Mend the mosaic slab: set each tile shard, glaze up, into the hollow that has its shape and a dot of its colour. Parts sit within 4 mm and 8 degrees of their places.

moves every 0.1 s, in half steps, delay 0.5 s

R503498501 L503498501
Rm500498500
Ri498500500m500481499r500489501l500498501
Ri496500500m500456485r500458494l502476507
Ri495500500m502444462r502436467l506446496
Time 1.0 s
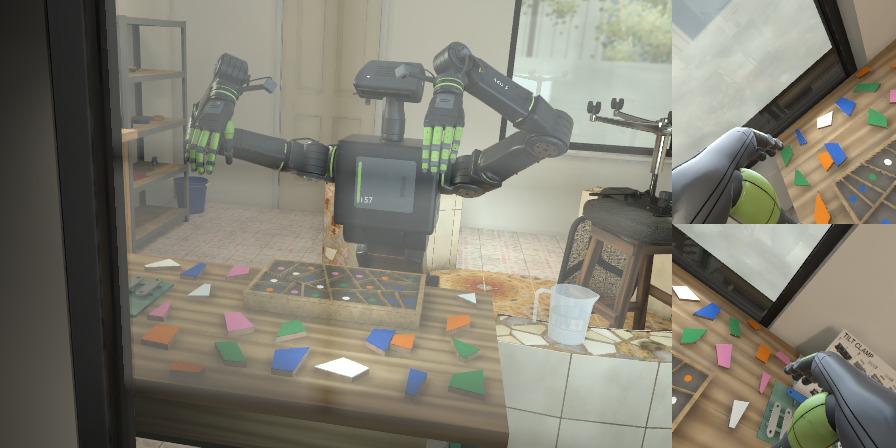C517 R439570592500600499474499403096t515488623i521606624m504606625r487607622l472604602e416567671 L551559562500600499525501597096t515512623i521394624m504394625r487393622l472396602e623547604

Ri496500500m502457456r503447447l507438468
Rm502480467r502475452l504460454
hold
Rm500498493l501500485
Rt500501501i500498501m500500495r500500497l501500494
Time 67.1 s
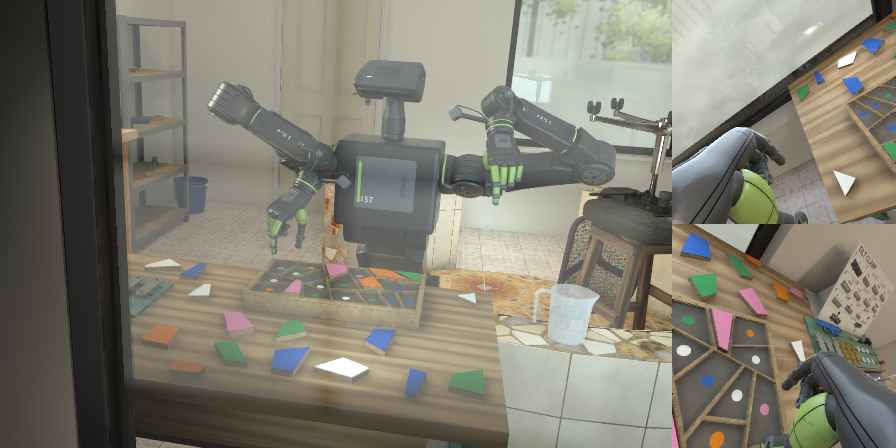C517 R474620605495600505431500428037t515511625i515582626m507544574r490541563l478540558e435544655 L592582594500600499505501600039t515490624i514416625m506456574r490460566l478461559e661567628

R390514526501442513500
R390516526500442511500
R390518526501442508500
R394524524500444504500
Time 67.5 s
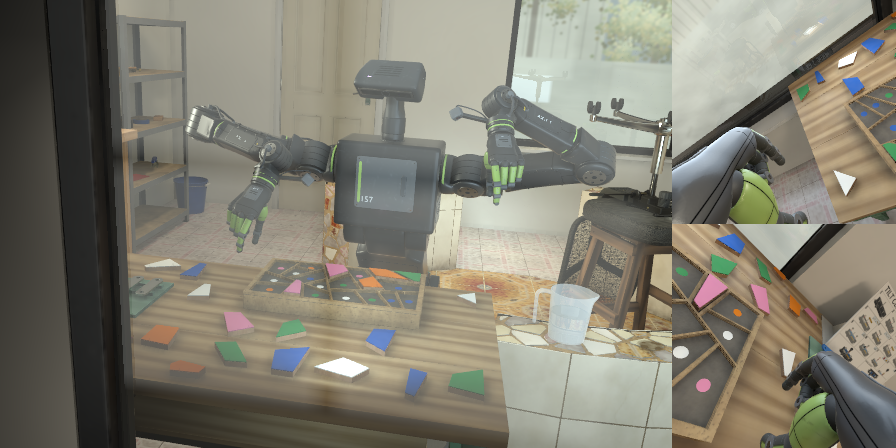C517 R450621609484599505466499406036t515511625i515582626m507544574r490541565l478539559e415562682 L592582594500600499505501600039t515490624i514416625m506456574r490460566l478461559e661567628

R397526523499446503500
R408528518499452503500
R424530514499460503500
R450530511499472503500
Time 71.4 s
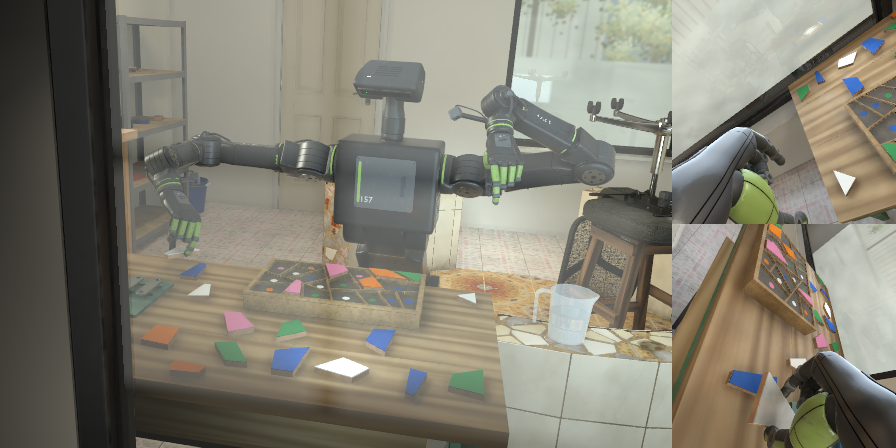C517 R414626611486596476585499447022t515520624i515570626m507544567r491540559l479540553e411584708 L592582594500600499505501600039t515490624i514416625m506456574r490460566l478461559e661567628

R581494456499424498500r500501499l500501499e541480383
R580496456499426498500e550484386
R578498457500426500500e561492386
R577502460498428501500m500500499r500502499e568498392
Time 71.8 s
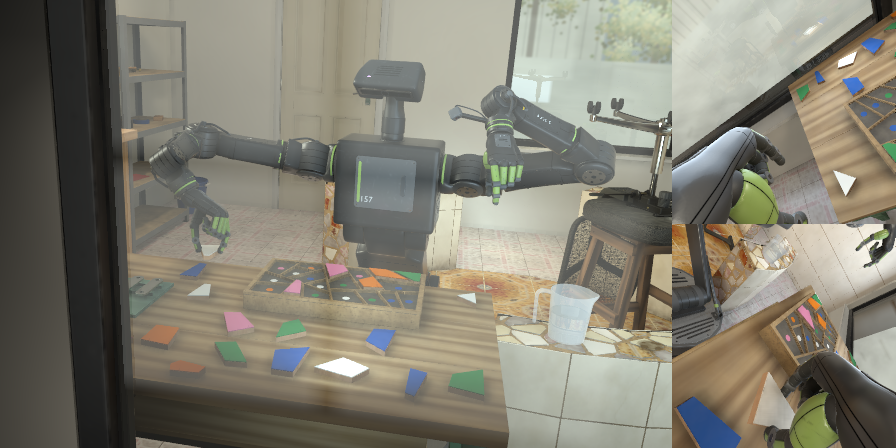C517 R434622601501596473600500506022t515520624i515570626m507544564r490541558l479540552e411574685 L592582594500600499505501600039t515490624i514416625m506456574r490460566l478461559e661567628

R575506460498434501500e572504403
R562508467500444500500e570508419
R550512474500454500500e562510438
R532514483498470501500e541512461
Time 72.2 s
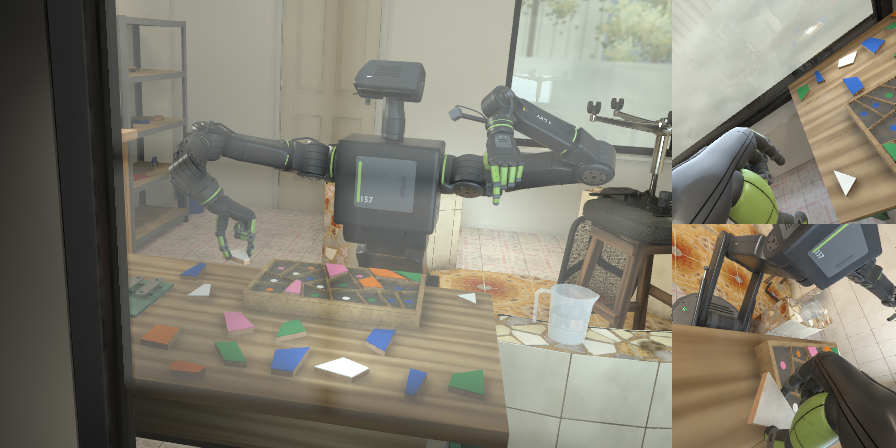C517 R450621593514596477585500553022t515520624i515569626m507545563r490541557l478541551e420569660 L592582594500600499505501600039t515490624i514416625m506456574r490460566l478461559e661567628

R517514493498484501500e522508479
R506508498498492501500
R501502502
R499498503500500500500
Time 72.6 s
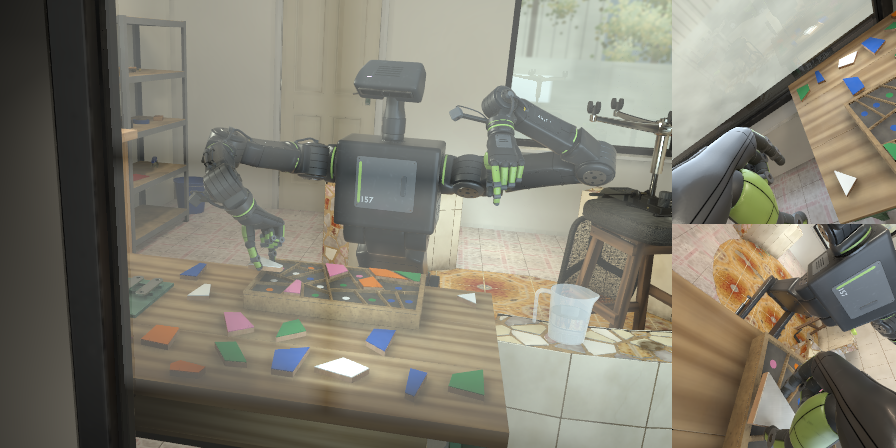C517 R468623584524596488546500589022t515520624i515569626m507545562r490543556l478542551e435570640 L592582594500600499505501600039t515490624i514416625m506456574r490460566l478461559e661567628

hold
R499498503t501511498i501489497
R500502504500502500500t501508499i501492498
R502506506500504500500t501507499i501493498m500500501
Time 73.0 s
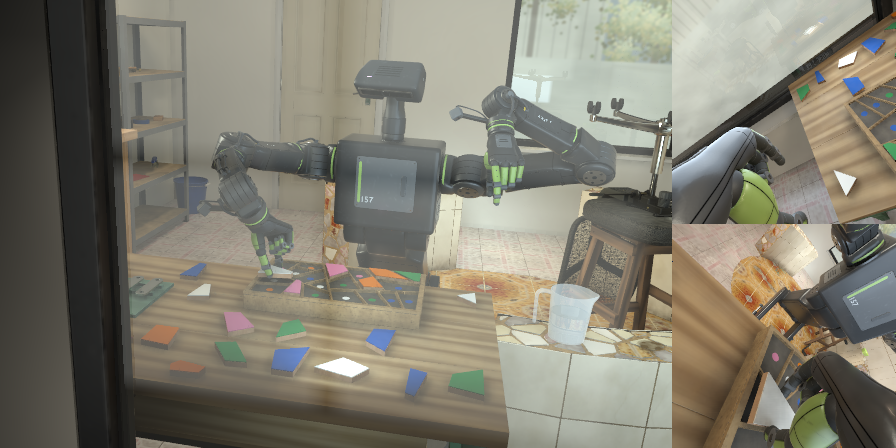C517 R472626582525596490535501594022t515520624i515569626m507545562r490543556l478542551e441572634 L592582594500600499505501600039t515490624i514416625m506456574r490460566l478461559e661567628

R502508506t500506499i500494499m500500502r500500501l500500501
R500508504499502498500t500505499i500495499m500500503r500499502l500499502
R499506503r500499503
R499506503t500504499i501495499m500499503l501499502
Rr500499502l501499502
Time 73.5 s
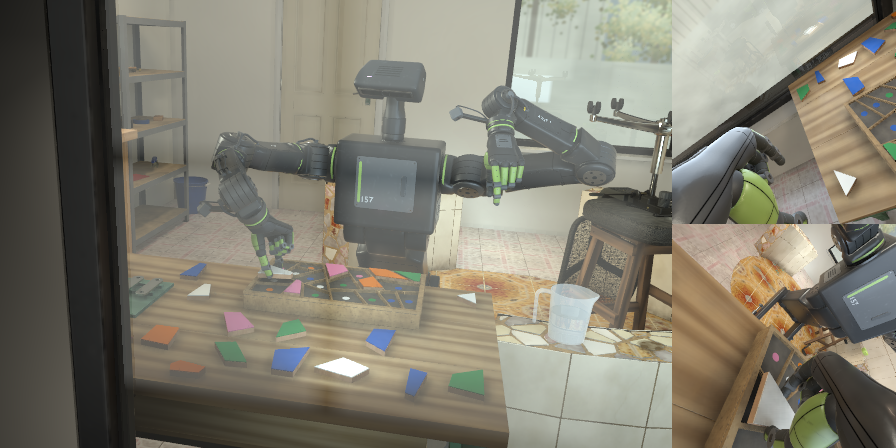C517 R472626582524596490536501593022t515520624i515570625m507545562r490543556l478542551e441572634 L592582594500600499505501600039t515490624i514416625m506456574r490460566l478461559e661567628

Rt500504500m500499502r500499502
Ri500496500m500500502l500500502
hold
Rr500500501
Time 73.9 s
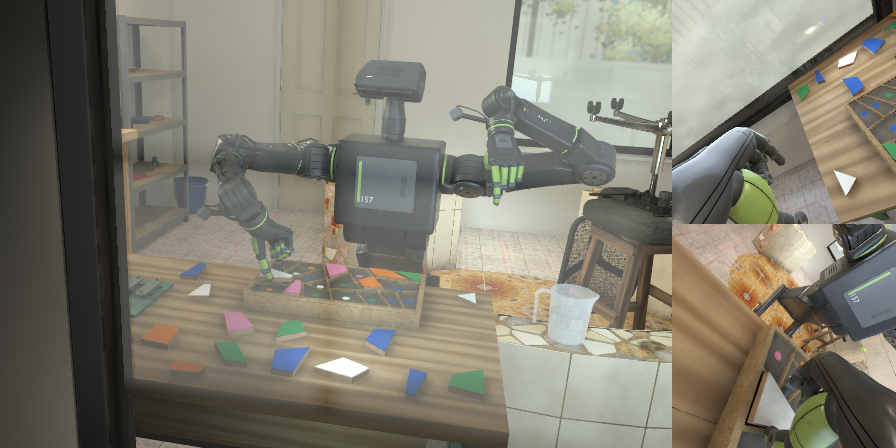C517 R472628583525596489537501593023t515519624i515570625m507545565r490542558l478541553e440573634 L592582594500600499505501600039t515490624i514416625m506456574r490460566l478461559e661567628

Ri501496499
R498498505
Rm499500501
hold
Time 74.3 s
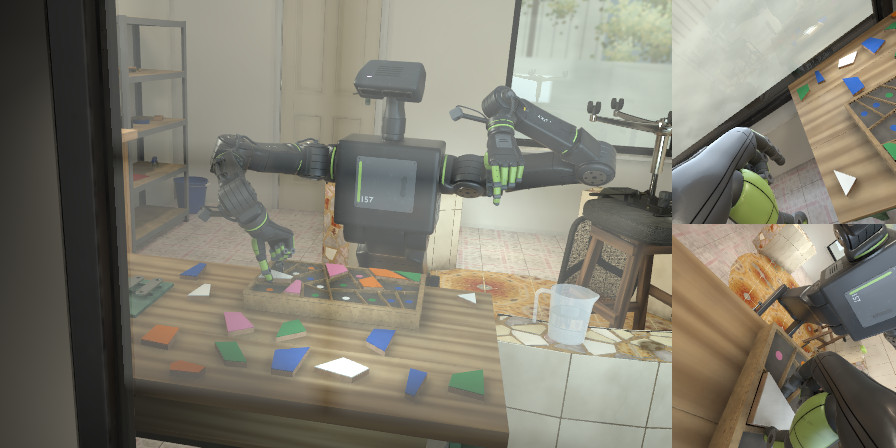C517 R472629583525596489537501593023t515519624i515570625m507544568r490541560l479540555e440573634 L592582594500600499505501600039t515490624i514416625m506456574r490460566l478461559e661567628

hold
Rt500502500i500498500
R497494503t500499500i499500500m501500500
R499484503t500498500i500502500
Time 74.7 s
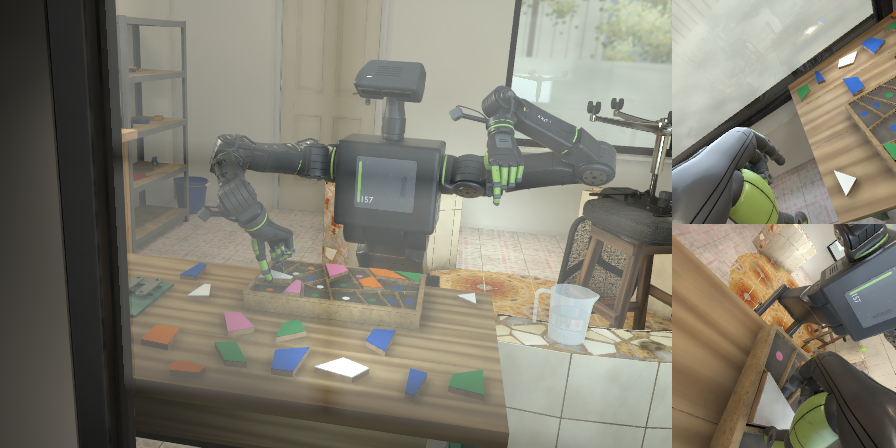C517 R472629583525596489537501593023t515519625i515570626m507544569r490541561l478540556e440573635 L592582594500600499505501600039t515490624i514416625m506456574r490460566l478461559e661567628

R507470502501504502500t500496500i500504500
R542460497501514502500t500497500i500506500r500500501l500500501e512472498
R580454490501528504500t500499500i500505500m499500503r500500502l500500502
R606452474503552507500m499500504r500499503l501499503
R617452463505570509500t500501500r500499503e524494484
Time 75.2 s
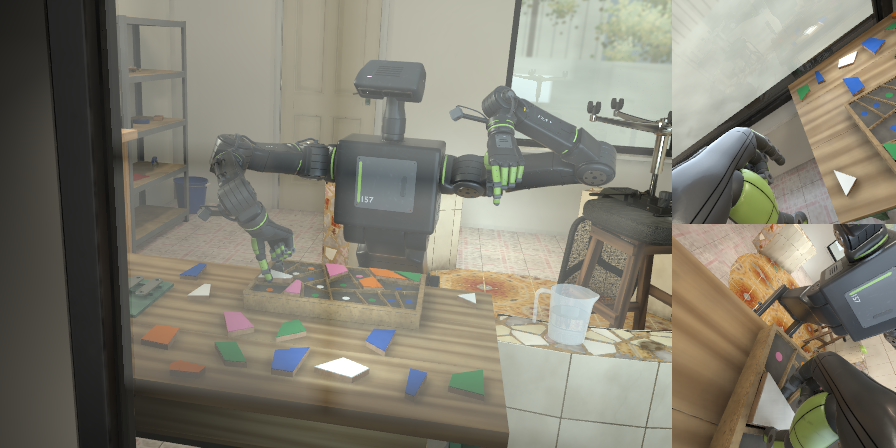C517 R472628583525596489537501593024t515518625i515571626m506544569r490541561l478540556e439573635 L592582594500600499505501600039t515490624i514416625m506456574r490460566l478461559e661567628

R622462466509568507500m500500502r500500502l501499502e529514476
R623476474509556507500r500500502e540510471
R622486483509542507500m500500501l500500501e554496468
R624490493510532505500e562502465
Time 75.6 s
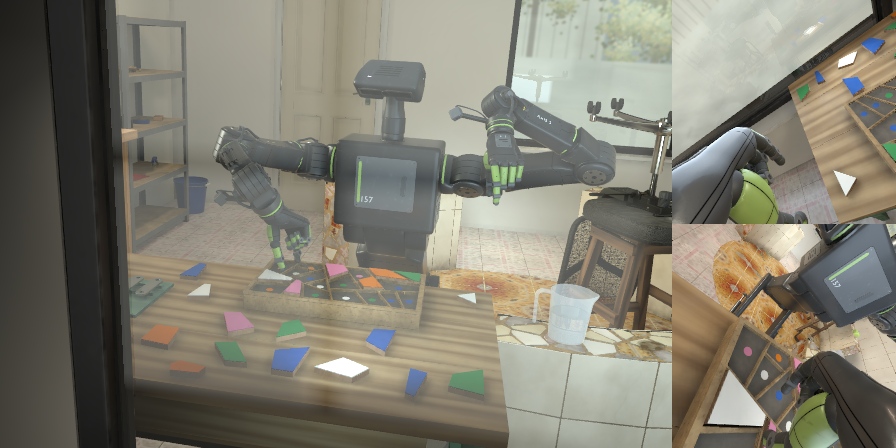C517 R483620581521597487551501586029t515515625i515576626m506544571r490541563l478540557e442568634 L592582594500600499505501600039t515490624i514416625m506456574r490460566l478461559e661567628

R626496498510526505500
R623498502510522505500
R622498504508518503500
R621498507507516502500e584512474
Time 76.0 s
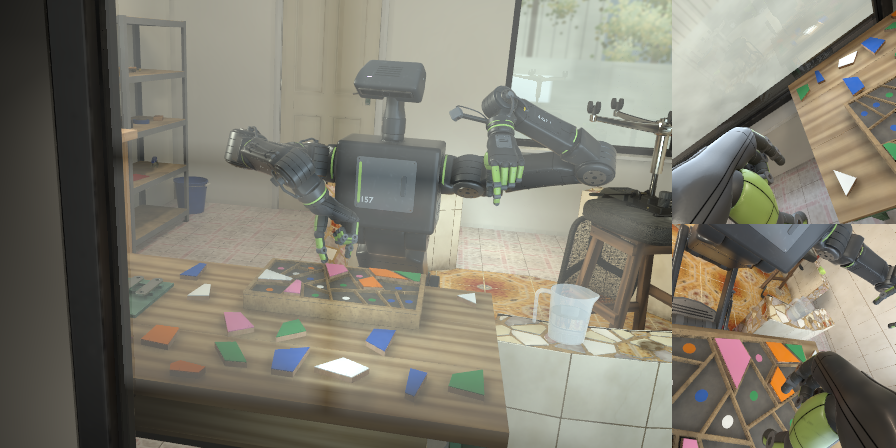C517 R509613574508599487584501555029t515516625i515577626m506544573r490540565l479539559e449568629 L592582594500600499505501600039t515490624i514416625m506456574r490460566l478461559e661567628

R621500509505514502500e591522475
R619502509504512500500e594518483
R618502510502512499500e593506492
R609504511500510500500e594504498
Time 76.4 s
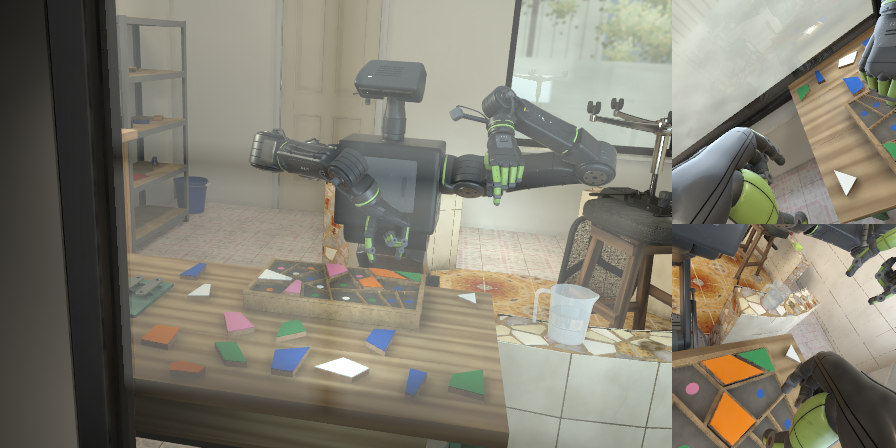C517 R536613574502600494592500539029t515516625i515577626m506544574r490540566l479539560e464568622 L593582594500600499505501600039t515490624i514416625m506456574r490460566l478461559e661567628

R592506511498508501500e584506502
R575508510497506499500e569506506
R550506506499506498500
R530506506
